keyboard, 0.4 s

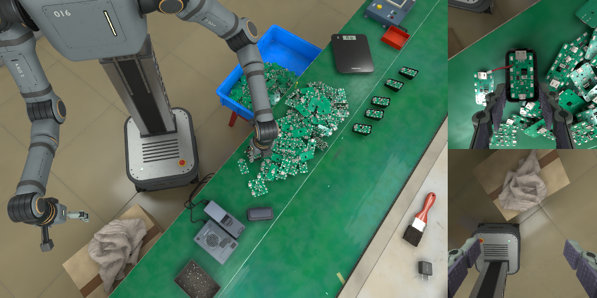R -488 990 152, 0 100 0, -99 0 -17, 106. L 141 1097 421, -1 100 0, 92 1 38, 42. Camera 1135, 1 93 38, 100 -1 0

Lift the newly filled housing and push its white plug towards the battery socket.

L> a2 r55 s30 k2 q18 j4 x8
